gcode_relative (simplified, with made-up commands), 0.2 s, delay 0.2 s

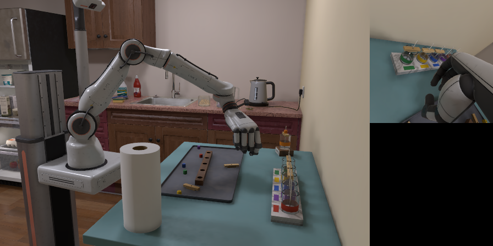R 697 225 81, 8 -5 -100, 75 -65 9, 11, tips 24 43 155, 25 90 157, 8 61 105, -14 57 94, -30 56 84. Base. Camera 938 -971 486, -39 89 -22, 92 40 0

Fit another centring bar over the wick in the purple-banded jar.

G91 G1 X-24.3 Y8.9 Z-14.6 A-0.4 B-0.1 C-5.1 S10.8
